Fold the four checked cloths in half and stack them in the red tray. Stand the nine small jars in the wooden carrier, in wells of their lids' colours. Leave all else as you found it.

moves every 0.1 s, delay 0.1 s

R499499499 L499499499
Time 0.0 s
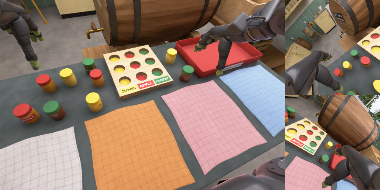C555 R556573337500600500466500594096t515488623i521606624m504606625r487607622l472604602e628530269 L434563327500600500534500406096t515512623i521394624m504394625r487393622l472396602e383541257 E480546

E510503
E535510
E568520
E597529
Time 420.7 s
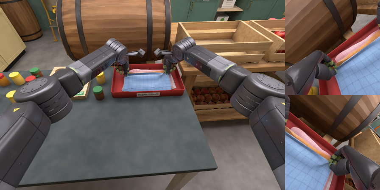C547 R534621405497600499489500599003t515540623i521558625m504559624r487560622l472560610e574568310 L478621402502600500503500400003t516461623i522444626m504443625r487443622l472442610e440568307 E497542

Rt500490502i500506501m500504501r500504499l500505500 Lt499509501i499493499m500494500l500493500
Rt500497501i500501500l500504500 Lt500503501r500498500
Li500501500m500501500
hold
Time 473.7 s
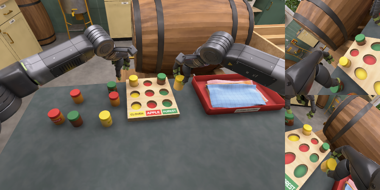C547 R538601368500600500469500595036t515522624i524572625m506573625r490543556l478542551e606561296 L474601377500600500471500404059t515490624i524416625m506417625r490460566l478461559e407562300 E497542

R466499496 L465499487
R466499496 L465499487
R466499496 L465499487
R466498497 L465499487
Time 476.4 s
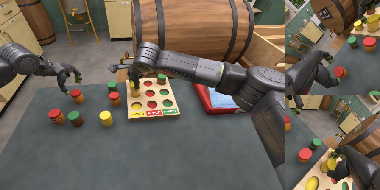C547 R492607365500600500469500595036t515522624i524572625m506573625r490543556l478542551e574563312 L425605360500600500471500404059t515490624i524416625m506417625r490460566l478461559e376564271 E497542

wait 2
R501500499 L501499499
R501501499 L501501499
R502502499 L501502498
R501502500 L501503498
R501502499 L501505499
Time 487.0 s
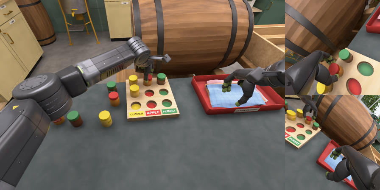C547 R579592334500600500486500599051t514513624i524579625m507580625r490541566l478540559e634555251 L506613384500600500471500404037t516478624i524427625m507427625r490457556l478458551e440566308 E497542

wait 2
Lt501485497i499508498m500508498
Lt500495499i499503499m500503499
Lt500501500i500499500m500499500
Lt500501500i500498500m500498500
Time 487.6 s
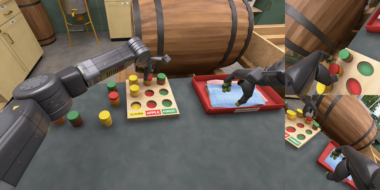C547 R579592334500600500486500599051t514513624i524579625m507580625r490541566l478540559e634555251 L506613384500600500471500404038t516480624i524427625m507427625r490457556l478458551e440566308 E497542

Lt500501500i500498500m500498500
Lt500501500i500497500m500497500
Lt500506500i500495500m500495500r500501501l500501501
Lt500508500i500493500m500494500r500503503l501502504
Lt500506500i500495500r500502506l500501503
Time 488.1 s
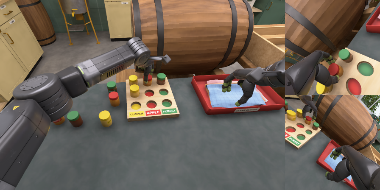C547 R579592334500600500486500599051t514513624i524579625m507580625r490541566l478540559e634555251 L506613384500600500471500404048t516484625i524422625m507421625r490458557l478458551e440566308 E497542

Ll501502505
Lt499500500r500500503l500500503
Lr500500502l500500503
Lr500500502l500500502
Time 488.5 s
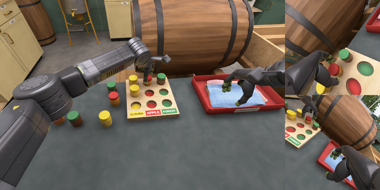C547 R579592334500600500486500599051t514513624i524579625m507580625r490541566l478540559e634555251 L506613384500600500471500404055t515488624i524418625m507418625r490460562l478460557e440566308 E497542

Lr500500502
Lr500500502
Lr500500502l500500501
hold
Ll501501501
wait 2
L499494499t500502500i500498500m500498500
L499489498
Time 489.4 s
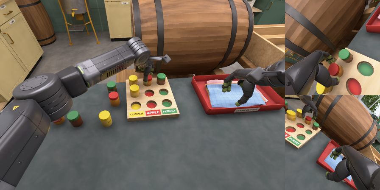C547 R579592334500600500486500599051t514513624i524579625m507580625r490541566l478540559e634555251 L506612384500600500471500404056t515488624i524418625m507418625r490460566l479461559e440566308 E497542

L499482498
L497479498
L490476497e491486501
L482477495
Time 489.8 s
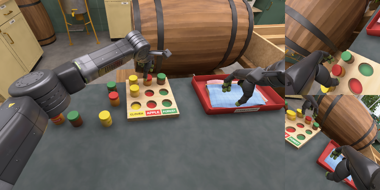C547 R579592334500600500486500599051t514513624i524579625m507580625r490541566l478540559e634555251 L506606384500600500471500404058t515490624i524416625m507416625r490460566l479461559e439563308 E497542

L474485493
L468494491
L465499491
L465500491
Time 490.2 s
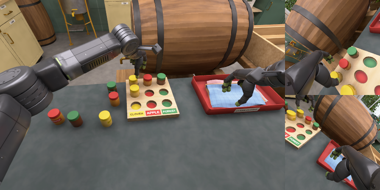C547 R579592334500600500486500599051t514513624i524579625m507580625r490541566l478540559e634555251 L495601381500600500471500404059t515490624i524416625m507416625r490460566l479461559e429561307 E497542

L466499490
L466499490e469499490
L466499490
L466499491
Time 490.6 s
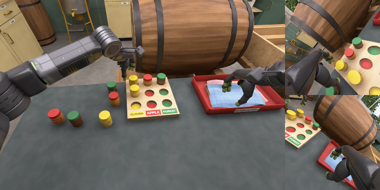C547 R579592334500600500486500599051t514513624i524579625m507580625r490541566l478540559e634555251 L482602378500600500471500404059t515490624i524416625m507416625r490460566l479461559e416562304 E497542

L468500491
L471500492
L475500493
L478500494
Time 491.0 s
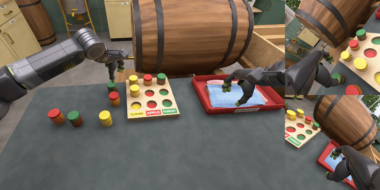C547 R579592334500600500486500599051t514513624i524579625m507580625r490541566l478540559e635555251 L470602375500600500471500404059t515490624i524416625m507416625r490460566l479461559e405562299 E497542

L483503495
L487506496
L493507498
L497506499
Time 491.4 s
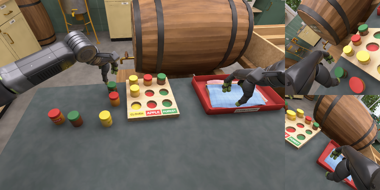C547 R579592334500600500486500599051t514513624i524579625m507580625r490541566l478540559e635555251 L464604374500600500471500404059t515490624i524416625m507416625r490460566l479461559e400564296 E497542

L499503499
hold
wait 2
L499501499
L499504499
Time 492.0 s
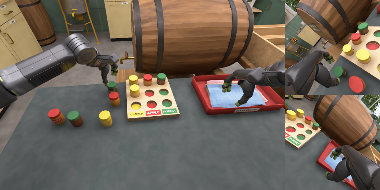C547 R579592334500600500486500599051t514513624i524579625m507580625r490541566l478540559e635555251 L463605374500600500471500404059t515490624i524416625m507416625r490460566l479461559e399565295 E497542

L499508499
L499510499
L499512498
L499512498e499503499
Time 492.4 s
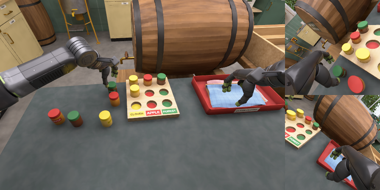C547 R579592334500600500486500599051t514513624i524579625m507580625r490541566l478540559e635555251 L463608374500600500471500404059t515490624i524416625m507416625r490460566l479461559e399566295 E497542

L499512499
L499510500
L499508499
L500505499
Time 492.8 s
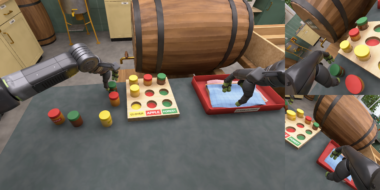C547 R579591334500600500486500599051t514513624i524579625m507580625r490541566l478540559e635555251 L463614373500600500471500404059t515490624i524416625m507416625r490460566l479461559e399568295 E497542

hold
L499501499
hold
hold
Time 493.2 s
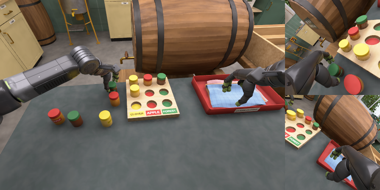C547 R579591334500600500486500599051t514513624i524579625m507580625r490541566l478540559e635555251 L463615373500600500471500404059t515490624i524416625m507416625r490460566l479461559e399568295 E497542

hold
Lt500494500i500506500m500505500
Lt500489500i500512500m500511500
Lt500488500i500512500m500512500
Lt500499500i500501500m500501500
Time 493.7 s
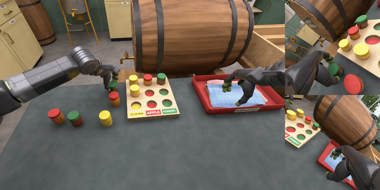C547 R579592334500600500486500599051t514513624i524579625m507580625r490541566l478540559e635555251 L463615373500600500471500404040t515481625i524426625m507426625r490460566l479461559e399569295 E497542

Lt501495499i499502500m499501500r500500499l500500499
Lt501486497i499506499m499505498r500500497l500500498
Lt502478495i499512498m499511497l500500497
Lr500500497
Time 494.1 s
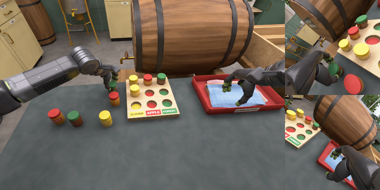C547 R579591334500600500486500599051t514513624i524579625m507580625r490541566l478540559e635555251 L463615373500600500471500404037t515479624i524427625m506426625r490460563l479461557e399569295 E497542

Lt501483496m500509498r500500497l501499497
Lt501486497i499508498m500507498r500500497
Lr500500497l501499498
Lr500499497l500500498
Lm500507499l500500498
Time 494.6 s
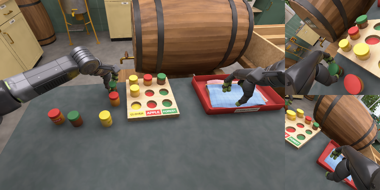C547 R579591334500600500486500599051t514513624i524579625m507580625r490541566l478540559e635555251 L463615373500600500471500404037t515479624i524427625m506426625r490460560l479460554e399569295 E497542

hold
Lr499499498l500499498
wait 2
L500494499r500498499l500499499
L500488499
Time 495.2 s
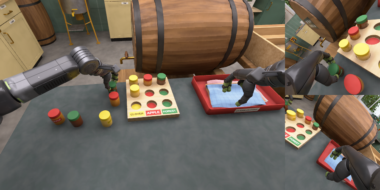C547 R579591334500600500486500599051t514513624i524579625m507580625r490541566l478540559e635555251 L463615373500600500471500404037t515479624i524427625m506426625r490459557l478459551e399569295 E497542

L500480499
L499476499
L499469499t501485497m500508498
L501465499t501482496i498509498m500509497
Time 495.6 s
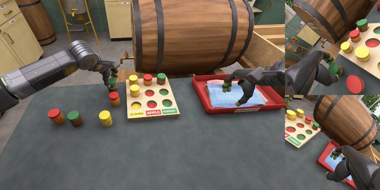C547 R579591334500600500486500599051t514513624i524579625m507580625r490541566l478540559e635555251 L463609373500600500471500404037t515479624i524427625m506426625r490457556l478458551e399566295 E497542

L510466498t501480495i498510498m500510497
L519474497t501479495i499511498e512485509
L528484497i499511498e518489511
L533493497e522495512
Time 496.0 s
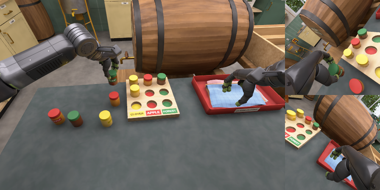C547 R579591334500600500486500599051t514513624i524579625m507580625r490541566l478540559e635555251 L467597373500600500471500404037t515479624i524427625m506427625r490457556l478458551e402560297 E497542

L536498496e524498512
L536499496e525498512
L536498497e526498511
L536498496e528498511
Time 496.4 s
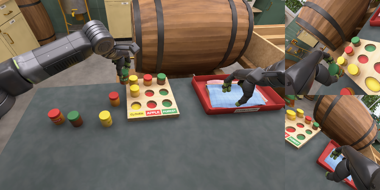C547 R579592334500600500486500599051t514513624i524579625m507580625r490541566l478540559e634555251 L481596372500600500471500404037t515479624i524428625m506427625r490457556l478458551e411559302 E497542

L535498496e528497510
L535498496
L536498496
L537499496
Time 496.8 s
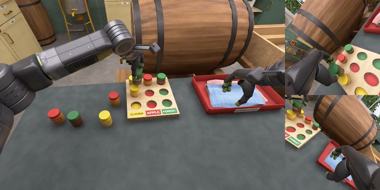C547 R579591334500600500486500599051t514513624i524579625m507580625r490541566l478540559e634555251 L496595371500600500471500404037t515479624i524428625m506427625r490457556l478458551e422558306 E497542

L536499496
L536498496
L536498496
L535499497e534496502
